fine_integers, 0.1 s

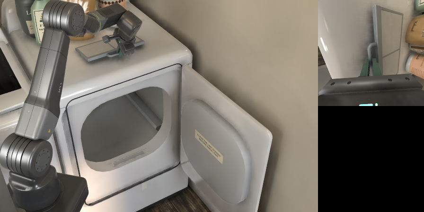R 759 -60 991, 38 38 -85, 60 60 53, 9. Camera -696 -630 1933, 75 21 -63, 25 -97 -2
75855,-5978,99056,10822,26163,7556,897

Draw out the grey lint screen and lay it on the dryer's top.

75850,-5999,98488,10873,26186,7510,0
